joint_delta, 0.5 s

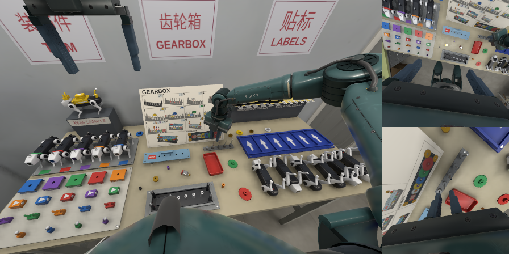R joints 104 31 -125 86 -74 63 -87, 513 -184 95, 0 0 -100, -70 -71 0, 20. L joints 147 26 -115 88 -41 98 -126, 400 119 462, 0 0 -100, 0 -100 0, 110. Torso joints 403. Base. Head -8 42. Camera 112 -12 538, 74 -10 -67, -14 -99 0

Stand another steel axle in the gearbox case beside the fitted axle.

R493499499489497496492500 B500500500 E500499
